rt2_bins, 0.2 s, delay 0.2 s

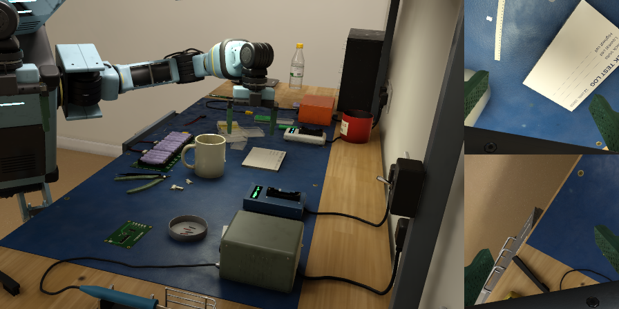R 430 42 199, 0 0 -100, 0 100 0, 110. L 351 647 96, 6 -4 -100, 41 91 -2, 110. Camera 1350 3 503, -80 47 -38, 49 87 6

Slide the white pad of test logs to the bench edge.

0 128 128 128 128 128 128 0 130 135 121 130 130 114 0
